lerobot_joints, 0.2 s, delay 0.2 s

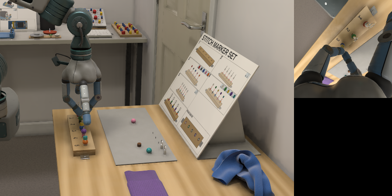R joints 78 -69 -7 129 0 57 -7, 361 -205 83, 1 0 -100, 100 -3 1, 0, tips 0 -8 157, 126 0 136, 0 8 157, -126 0 136. Torso joints 468. Base. Camera 204 -1452 580, 26 90 -34, 97 -26 4
{"j1.pos": 78.4, "j2.pos": -69.5, "j3.pos": -6.8, "j4.pos": 128.5, "j5.pos": 0.2, "j6.pos": 57.4, "j7.pos": -7.4, "grip.pos": 0, "thumb_x.pos": 0.0, "thumb_y.pos": -7.8, "thumb_z.pos": 156.6, "index_x.pos": 126.5, "index_y.pos": 0.0, "index_z.pos": 135.6, "middle_x.pos": 0.0, "middle_y.pos": 8.2, "middle_z.pos": 156.5, "ring_x.pos": -126.2, "ring_y.pos": 0.0, "ring_z.pos": 135.9, "t1.pos": 468.1, "forward.pos": 0.0, "left.pos": 0.0, "turn_left.pos": 0.0}

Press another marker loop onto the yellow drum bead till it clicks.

{"j1.pos": 78.4, "j2.pos": -69.3, "j3.pos": -6.6, "j4.pos": 128.6, "j5.pos": -0.2, "j6.pos": 57.6, "j7.pos": -7.3, "grip.pos": 0, "thumb_x.pos": 0.0, "thumb_y.pos": -7.6, "thumb_z.pos": 156.2, "index_x.pos": 126.4, "index_y.pos": 0.0, "index_z.pos": 135.6, "middle_x.pos": 0.0, "middle_y.pos": 8.6, "middle_z.pos": 156.3, "ring_x.pos": -126.1, "ring_y.pos": 0.0, "ring_z.pos": 135.9, "t1.pos": 468.1, "forward.pos": -0.1, "left.pos": 0.0, "turn_left.pos": 0.0}
